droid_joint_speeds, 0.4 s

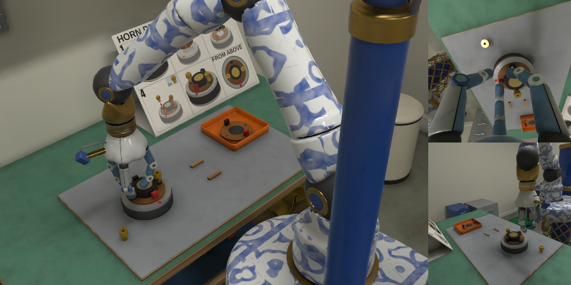R joints 6 32 31 106 -22 48 79, 485 138 114, 0 -1 -100, 73 -68 1, 27, tips 0 -21 147, 19 10 147, -18 11 147. Torso joints 527. Base. Camera -289 537 834, 63 -51 -59, -66 -75 -5

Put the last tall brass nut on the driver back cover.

[0.17, 0.22, 0.51, 0.03, -0.48, 0.06, -1.56, 0.81, 0.000, 0.000, 0.000, 0.000, 0.000, 0.000, 0.000, 0.000, 0.000, 0.001, 0.000, 0.000, 0.000]
